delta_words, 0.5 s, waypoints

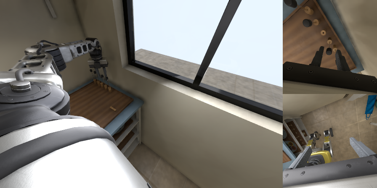R 292 134 -70, 0 100 0, 73 0 -68, 110. L -277 397 612, -1 100 1, 99 1 14, 34. Base. Head 43 44. Camera 541, 0 69 72, 100 0 0

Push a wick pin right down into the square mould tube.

R right 0 L down 2 tipaway 0 close 28 B500500500
